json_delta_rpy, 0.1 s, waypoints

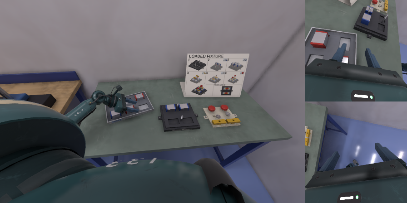R 177 -486 340, 39 -25 -89, -55 -83 0, 110. L 458 315 79, 54 -63 -56, -76 -65 0, 58. Base. Head 25 46. Camera 102 34 574, 63 30 -72, 42 -91 0

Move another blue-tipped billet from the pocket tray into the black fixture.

{"right": {"position": {"x": 0.1, "y": 0.1, "z": 0.1}}, "left": {"position": {"x": -49.1, "y": 80.7, "z": -4.2}, "rotation": {"roll": 0.5, "pitch": 0.3, "yaw": 2.5}}, "base": {"forward": 0.1, "left": -0.1, "turn_left": 0.0}, "head": {"pan": -0.1, "tilt": -0.1}}
